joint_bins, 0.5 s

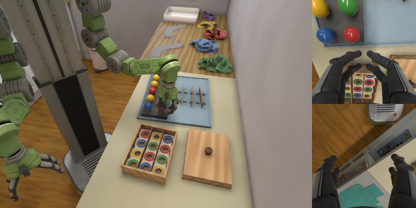R joints 14 -21 72 62 119 149 15, 459 -293 148, 0 0 -100, 0 100 0, 126, tips 18 -74 147, 18 74 147, -18 74 147, -18 -74 147. L joints 16 -13 54 71 122 147 -38, 461 304 110, 0 -1 -100, 80 60 -1, 11, tips 19 14 147, 18 -13 146, -18 -14 147, -18 13 146. Torso joints 803. Base. Camera 958 -186 784, -56 48 -67, 64 77 0

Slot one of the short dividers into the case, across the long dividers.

128 128 128 128 128 128 128 255 128 128 128 128 128 128 128 128 128 128 128 128 191 128 135 117 134 119 77 23 128 128 128 128 128 128 128 128 128 128 128 128 128 128 128 128
